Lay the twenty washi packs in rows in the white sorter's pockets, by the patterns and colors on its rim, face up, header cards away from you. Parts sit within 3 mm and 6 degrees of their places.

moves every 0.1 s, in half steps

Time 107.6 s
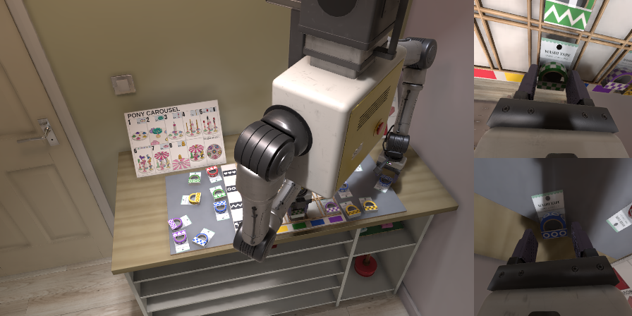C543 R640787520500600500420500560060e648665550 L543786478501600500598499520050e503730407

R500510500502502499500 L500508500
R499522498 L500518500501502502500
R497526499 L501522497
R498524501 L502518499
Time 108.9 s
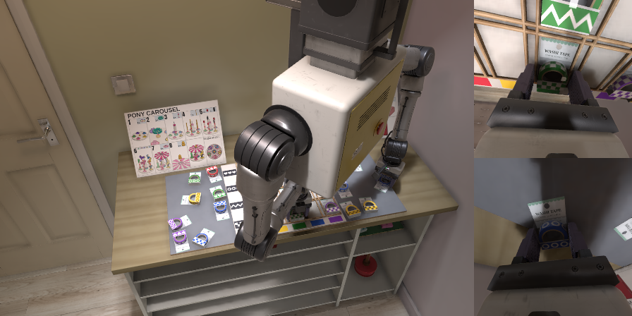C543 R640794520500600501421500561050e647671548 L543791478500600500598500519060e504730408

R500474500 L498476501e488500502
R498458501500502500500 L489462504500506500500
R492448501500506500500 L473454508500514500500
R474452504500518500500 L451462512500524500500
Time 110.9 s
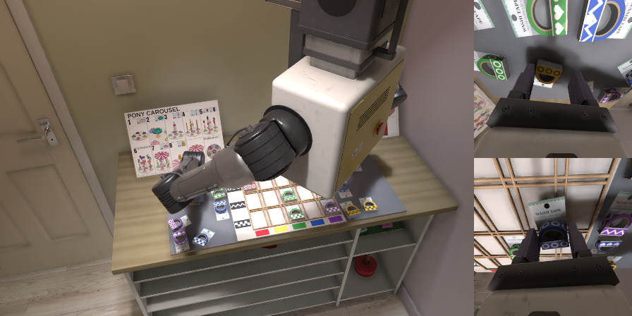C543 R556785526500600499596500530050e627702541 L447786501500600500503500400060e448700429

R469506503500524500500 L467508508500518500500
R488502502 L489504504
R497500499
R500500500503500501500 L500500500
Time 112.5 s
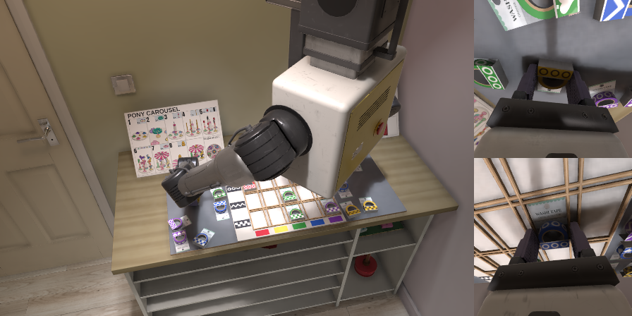C543 R552792527500600500598500520060e623707536 L443794502499600500494500400051e453702435

R500498500 L500498500
R501486502 L500488500
R503474501 L500474500
R508462503500494500500 L503458501
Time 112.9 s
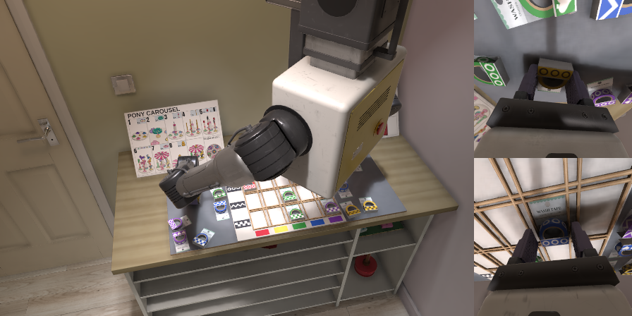C543 R552789527500600500598500520060e624706537 L443791502499600500494500400050e451701433

R519454506499486498500 L510448503500504500500e465476481
R536460510499472498500 L529452508502516499500
R555472515500460500500 L550462513499526498500
R574486521500448500500 L582480520499540498500
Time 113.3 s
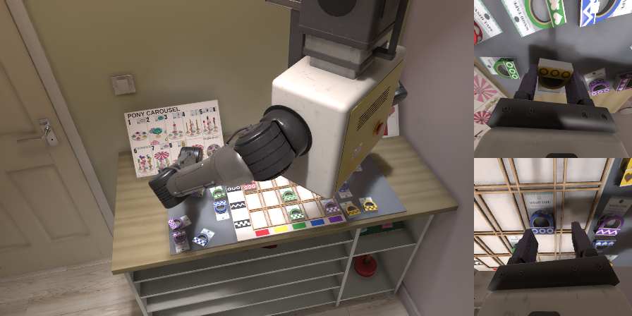C543 R559781529500600500592500539060e630697544 L449781504500600500483500401050e445697431

R585496526500440500500 L604494527500554500500
R589500526500436500500 L618500530500562500500
R589500526500436500500 L625500531500564500500
R587502527500434500500 L628500533500564500500
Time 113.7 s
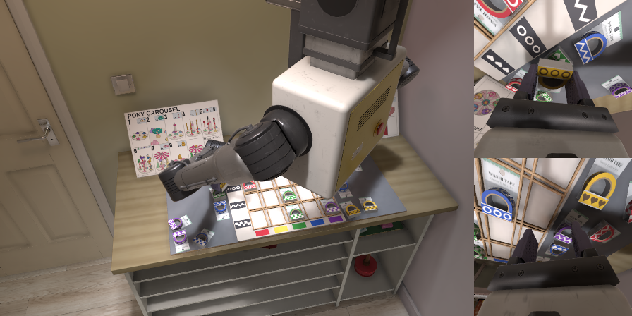C543 R578780535500600500564500577060e637681552 L474780510500600501442500418050e452699439

R589504526500434500500 L628504533499564498500
R589512526500436500500 L627510531499566498500
R585518526500438500500 L623514530500564500500
R575524523499444498500 L608518525500554500500
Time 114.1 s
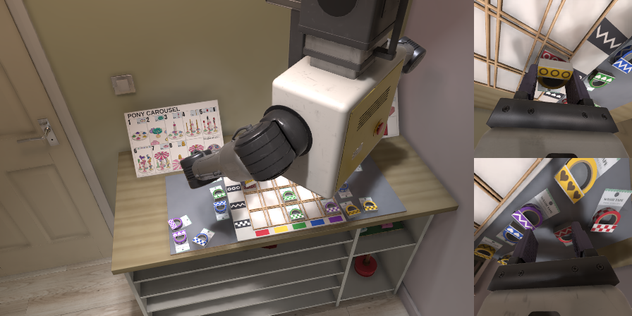C543 R597783540500600500520500598060e641669556 L502782516500600500410500456050e466701452

R562526517499454498500 L588520522500544500500
R541520512500468500500 L559516514500532500500
R526512507500482500500 L535508508500518500500
R510506503500492500500 L514504503500508500500
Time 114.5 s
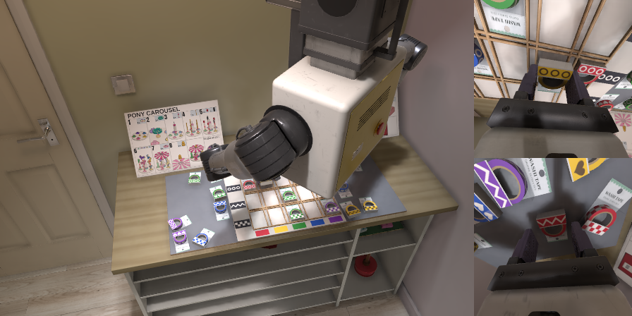C543 R608787543500600500494500600060e641667556 L516786520500600500402500480050e478702458

R502502499
L500500500
hold
R500502500 L500502500
R498512501 L500510500
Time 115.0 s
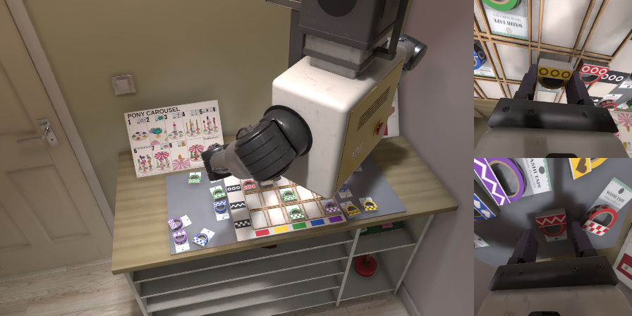C543 R608787543500600500493500600060e641668556 L517786520500600500402500481050e478702458

R497522499 L500518500
R499524498 L498522501502500499500
R500522500501500502500 L498522501
R500518500 L500516500
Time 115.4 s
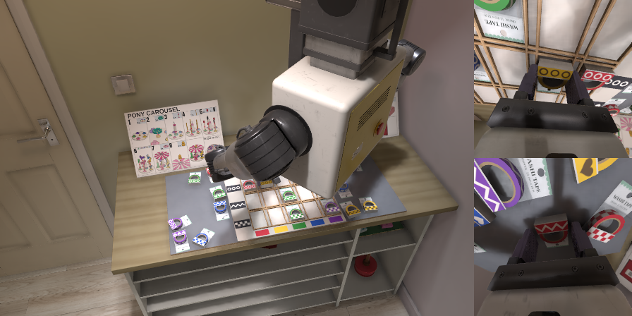C543 R608792543500600500493500600060e641672554 L516790520500600501402501481050e481703458

R500512500500500500490 L502510499500500500510
R500506500 L500506500
hold
hold
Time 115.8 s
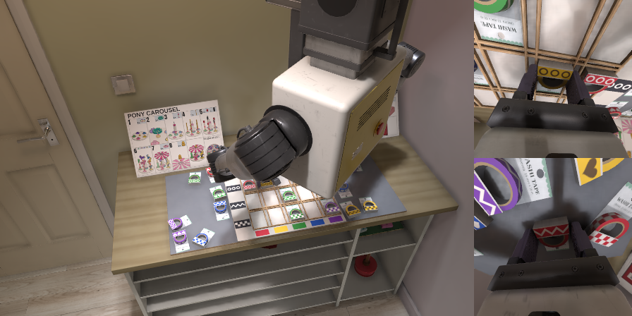C543 R608794543500600500493500600059e640673553 L516792520500600501402501481057e483704458

hold
hold
R500498500 L500496500
R500488500 L500486500
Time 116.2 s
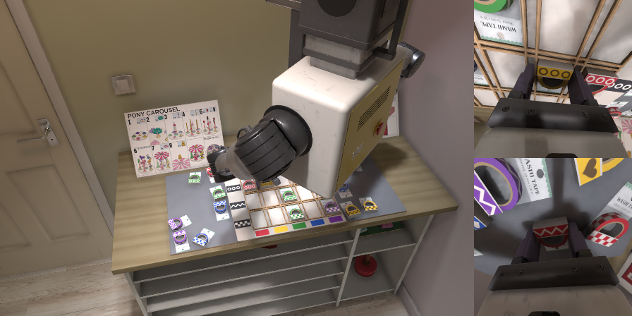C543 R608794543500600500493500600050e640673554 L517792520500600501402501481060e482704458

R498474501 L498474501501498502500e478486504
R498458501 L493462494500492500500
R492448497500496500500 L486454486500484500500
R473452487500488500500 L472460470500470500500
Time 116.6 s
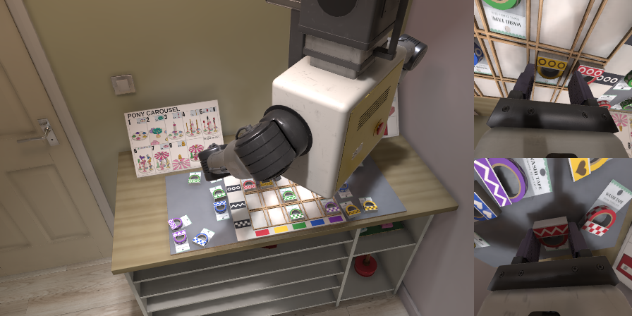C543 R607785543500600500492500600050e641666556 L515784519500600501403500475060e475701457

R453462477500478500500 L460472457500456500500
R426480464500466500500 L448488441498442501500
R408494454500458500500 L440498433497432499500
R394500446500452500500e464568495 L436502428499428498500
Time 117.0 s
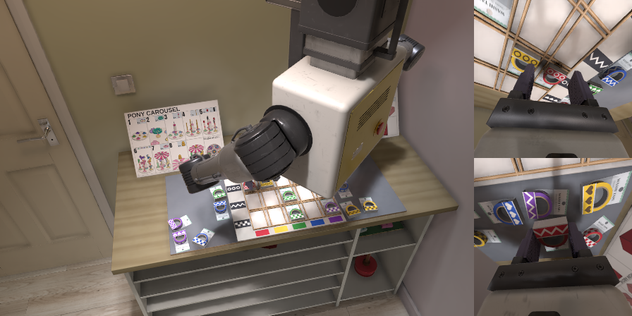C543 R592780536500600500469500595050e639670556 L505780507500600501422500438060e461703445

R387502445500448500500 L434502429500426500500
R385500445500446500500 L435502431500426500500
R387500445500446500500 L436502428500428500500
R385500445500446500500 L436500428498428501500
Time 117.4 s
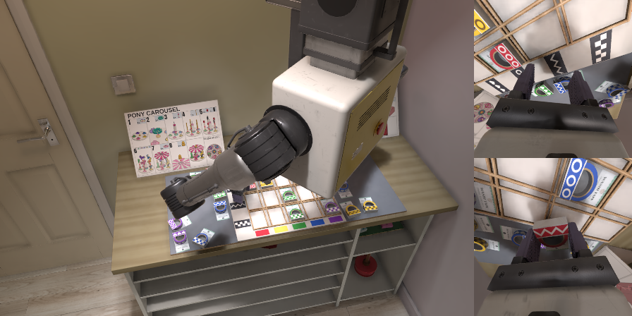C543 R567780524500600500434500575050e627687555 L490780491500600501467501406060e451706425

R385500445500446500500 L437500430498426501500
R385502445500446500500 L435502431500426500500
R387504445500446500500 L436506428500426500500
R387506445500448500500 L437510430500428500500
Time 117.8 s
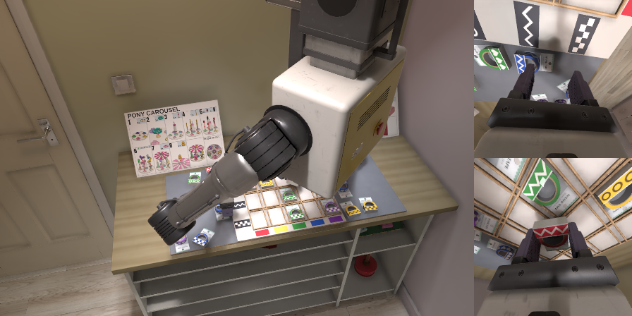C543 R542781512500600500409500542050e606703551 L476780476499600500523500403060e447707404

R387510445500448500500 L438514432500428500500
R385514445500446500500 L437518430500426500500
R388516446498448501500 L437522430500428500500
R403514453498456501500 L445520440500438500500e500490442
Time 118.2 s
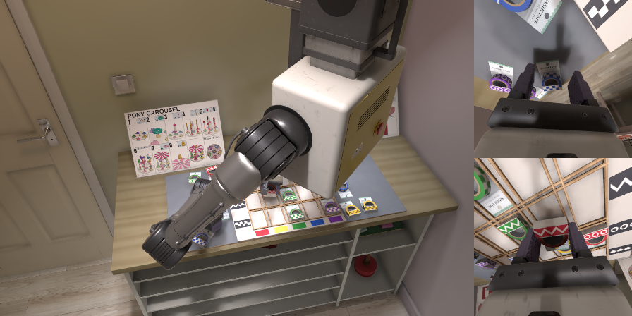C543 R517784500500600500400500503050e580712545 L462784461500600500571500429060e447707387

R422512463500464500500 L456518452500450500500
R448510475500474500500 L471512468500466500500
R468506484501484502500 L484508480500480500500
R487502494 L493504492500490500500
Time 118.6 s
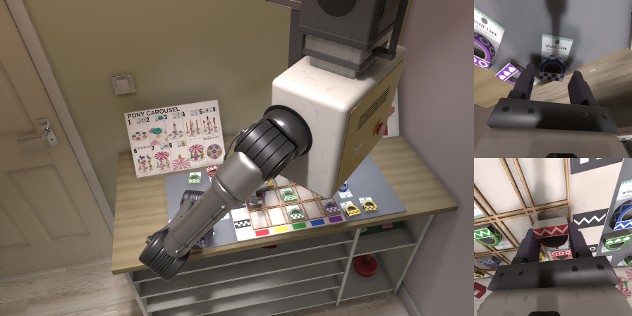C543 R504786494500600500402500482050e566714540 L455787453500600500588500452060e447705380

R495500498500498500500
R501500502
hold
hold
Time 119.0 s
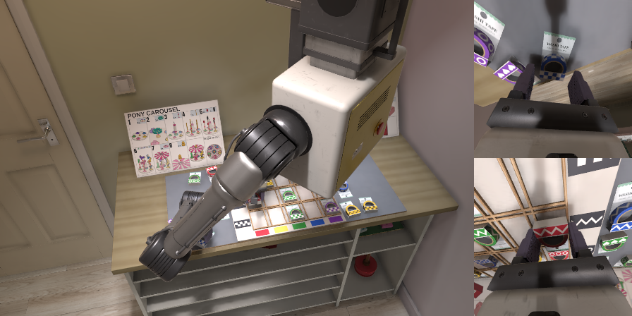C543 R503786494500600500402500481050e566714540 L454787452500600500588500453060e447705379

hold
R502510499 L503510501
R502520499501500502500 L504522500
R502524499 L504526499
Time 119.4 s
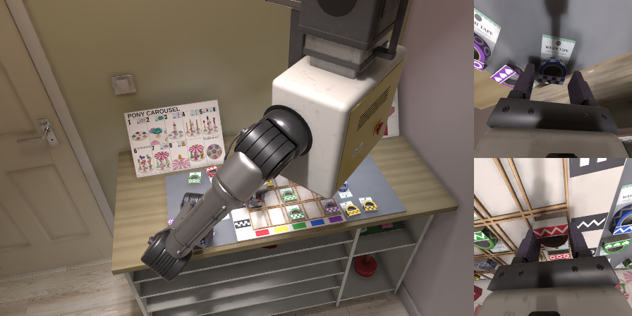C543 R504789494499600500402499481050e566714539 L455790453500600500588500453060e448706380

R500522500 L502524499
R500516500 L500518500
R500510500500500500510 L500512500500500500490
hold
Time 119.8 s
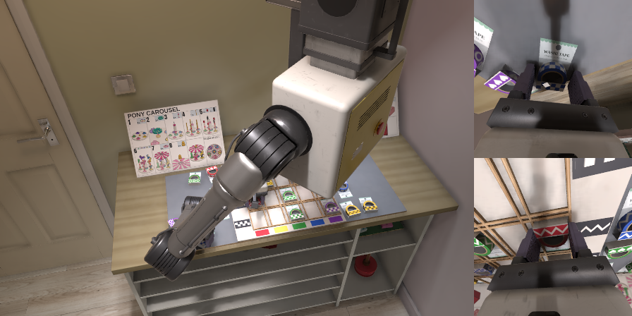C543 R504792494499600501402499481050e566715537 L455794452500600500588500453059e449708381

hold
hold
L500500500
hold
R500498500 L500498500
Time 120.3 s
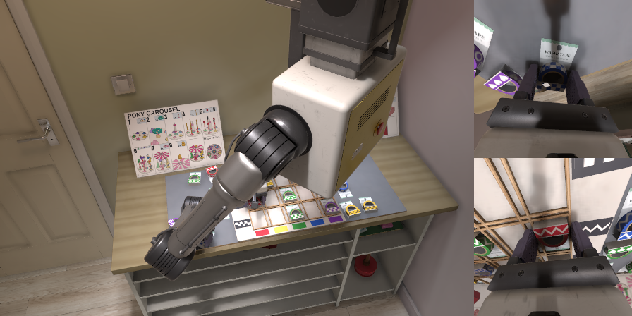C543 R504792494499600500402499481060e566715537 L455794452500600500588500453050e449708381

R500488500 L500488500
R503474501 L500474500
R513462499500502500500 L503458501
R527454498 L510448505
